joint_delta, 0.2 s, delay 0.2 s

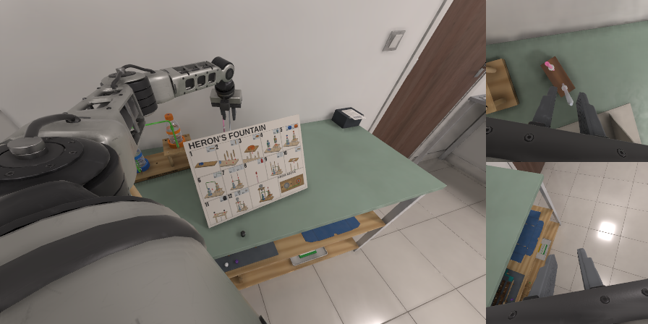R joints 71 78 -45 127 77 -89 45, 430 -320 386, 57 0 -82, 0 -100 0, 31. L joints 78 65 -79 62 75 -73 36, 525 567 211, 25 19 -95, 63 -78 0, 30. Torso joints 476. Base. Head 45 43. Camera 98 58 574, 51 51 -69, 71 -71 0

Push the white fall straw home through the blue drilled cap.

L479483500468502528488500 B500500500 E499500
